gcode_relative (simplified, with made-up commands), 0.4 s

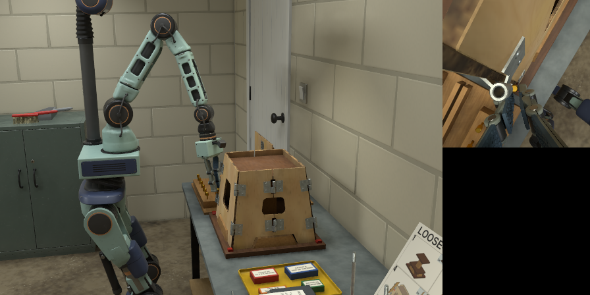R 380 -104 135, 11 -14 -98, -71 -70 2, 11. Base. Camera 118 -1864 742, 16 96 -25, 99 -17 -2

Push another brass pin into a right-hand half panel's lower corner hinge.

G91 G1 X-0.8 Y1.4 Z-7.3 A0.0 B0.0 C0.0 S25.5
